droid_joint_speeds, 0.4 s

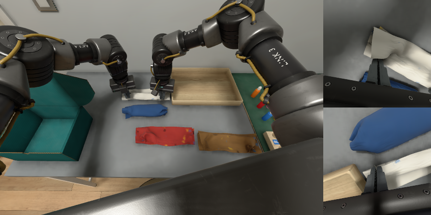R joints 98 11 -122 87 -60 7 9, 564 -132 38, 5 -1 -100, 40 92 1, 2. L joints 95 -3 -122 62 -61 17 -20, 616 48 39, 4 -2 -100, 1 -100 2, 2. Torso joints 709. Base. Head -14 55. Camera 121 -18 594, 56 -14 -82, -24 -97 0

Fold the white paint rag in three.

[-0.03, -0.02, -0.02, -0.08, 0.02, 0.01, -0.05, 0.97, -0.03, -0.04, -0.03, -0.12, 0.01, 0.04, -0.05, 0.97, 0.000, 0.000, 0.000, 0.000, 0.00, 0.00]
